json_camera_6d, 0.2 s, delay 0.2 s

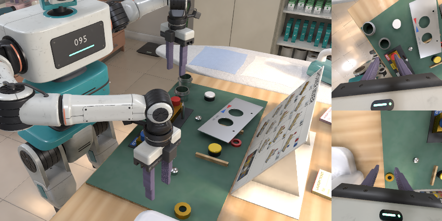R -20 202 880, -1 82 58, 60 -45 66, 57. L 39 -158 1264, -1 82 57, 67 43 -61, 56. Base. Camera 762, 0 -82 -57
{"right": {"position": [-0.020, 0.202, 0.880], "rotation": [-0.800, -0.354, 0.484, 0.599, -0.454, 0.660], "gripper": 0.057}, "left": {"position": [0.039, -0.158, 1.264], "rotation": [0.745, -0.375, 0.552, 0.667, 0.427, -0.610], "gripper": 0.056}, "base": [0.000, 0.000, 0.000]}

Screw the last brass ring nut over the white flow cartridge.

{"right": {"position": [0.035, 0.240, 0.888], "rotation": [-0.765, -0.367, 0.529, 0.644, -0.437, 0.628], "gripper": 0.057}, "left": {"position": [0.053, -0.192, 1.302], "rotation": [-0.052, -0.571, 0.819, 0.999, -0.027, 0.045], "gripper": 0.056}, "base": [0.000, 0.000, 0.000]}
